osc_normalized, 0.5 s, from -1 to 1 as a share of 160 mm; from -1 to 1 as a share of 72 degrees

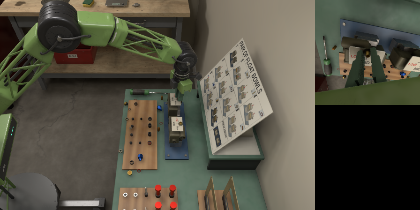R 1000 41 1013, -2 -3 -100, 25 -97 2, 16. Base. Camera 740 -722 1866, 14 65 -75, 98 -20 1

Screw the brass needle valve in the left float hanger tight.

[-0.003, 0.008, 0.003, 0.024, -0.008, 0.438, 0.70, 0.000, 0.000, 0.000]
